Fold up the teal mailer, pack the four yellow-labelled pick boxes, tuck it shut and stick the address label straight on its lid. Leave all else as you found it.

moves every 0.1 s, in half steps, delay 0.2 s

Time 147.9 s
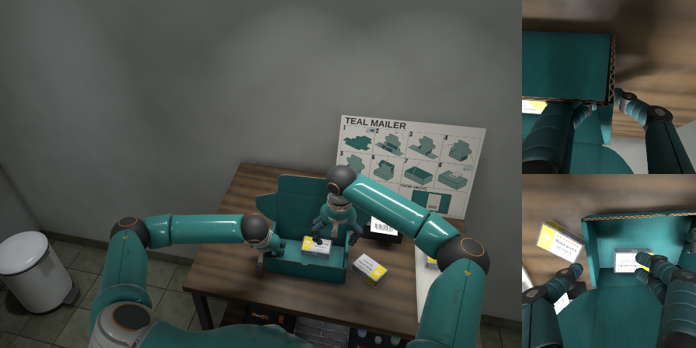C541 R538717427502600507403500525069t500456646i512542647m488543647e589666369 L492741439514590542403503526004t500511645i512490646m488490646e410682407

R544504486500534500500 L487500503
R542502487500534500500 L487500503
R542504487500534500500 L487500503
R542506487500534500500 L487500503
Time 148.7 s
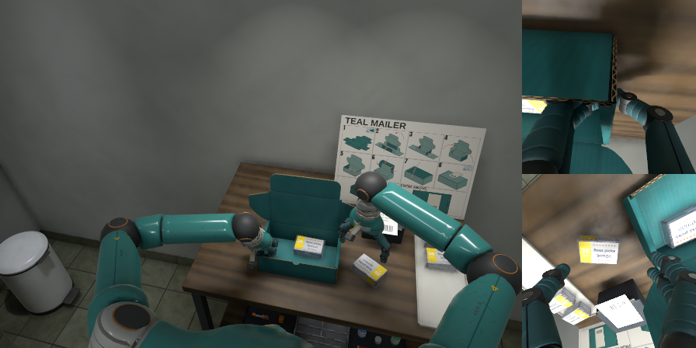C541 R557719421505600505428500570102t500439646i512559647m488559647e600668360 L486741441514590542403503526004t500510645i512490646m488490646e405681406

R513532495 L498500501
R504510499
hold
hold
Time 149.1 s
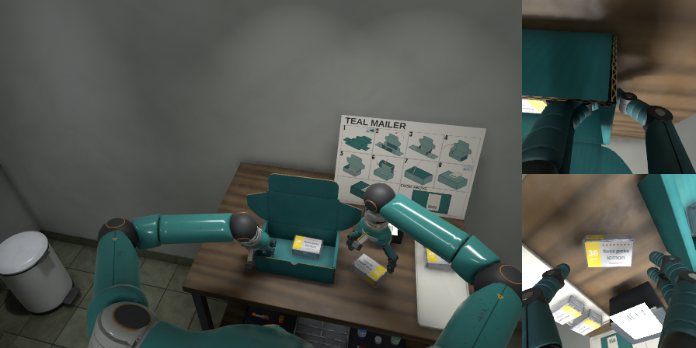C541 R562727419505600505432500573103t500439646i512559647m488559647e603672357 L485741441514590542403503526004t500510645i512490646m488490646e403681405

hold
hold
L500498500
hold
L500498502
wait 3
R502524500500502500500
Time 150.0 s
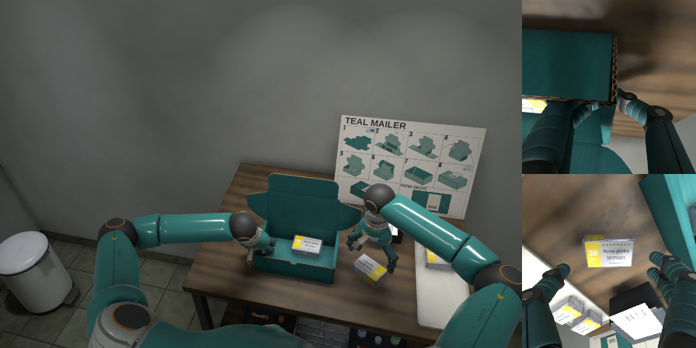C541 R562727420505600505432500573103t500439646i512559647m488559647e603672357 L485741441514590542403503526004t500510645i512490646m488490646e403680405

R503546503
R505554503500502500500e496518499
R505548505500502500500
R503542503
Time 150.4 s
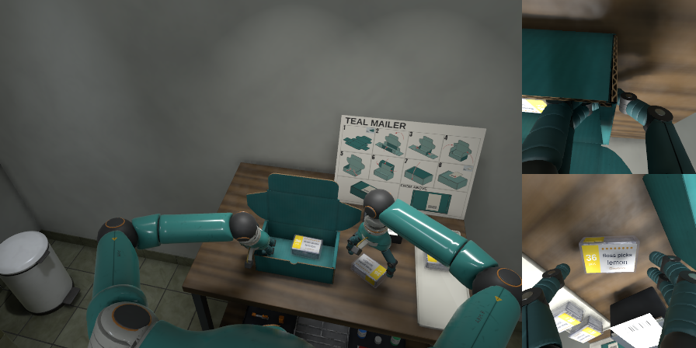C541 R562735420506600505433500574103t500439646i512559647m488559647e603675356 L485741441514590542403503526004t500510645i512490646m488490646e403680405

R502538500
R502520500
R500506500
hold
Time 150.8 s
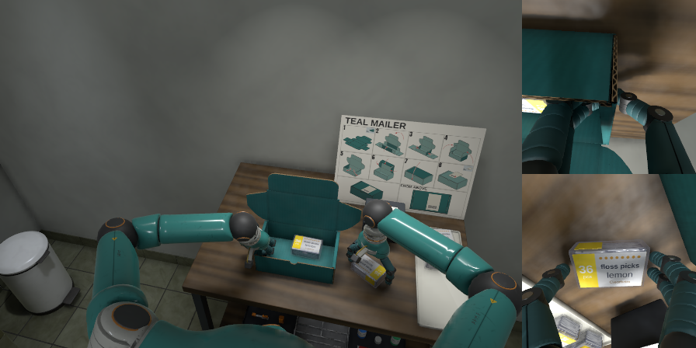C541 R563742420505600504433500574103t500439646i512559647m488559647e602678356 L485741441514590542403503526004t500510645i512490646m488490646e403680405

Rt500506500i500497500m500497500
Rt500514500i500489500m500489500
Ri500489500
Rt500508500i500489500m500489500
Rt500497500i500498500m500499500
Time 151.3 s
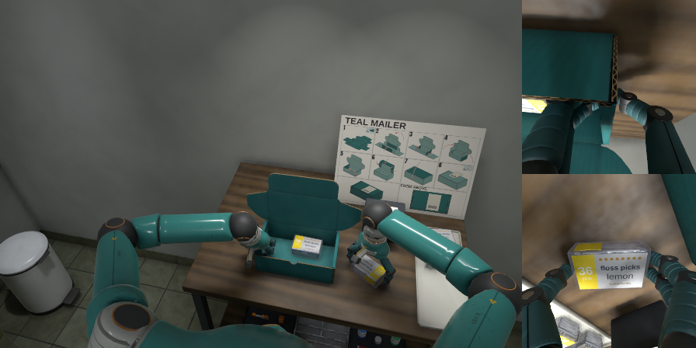C541 R563742420505600505433500574088t500448646i512553647m488553647e602678356 L485741441514590542403503526004t500510645i512490646m488490646e403680405

Rt500508501i500491501m500492501
R500502500t500519500i500485500m500485500
Rt500524499i500483500m500483500
R500502500t500527497i500479498m500480498
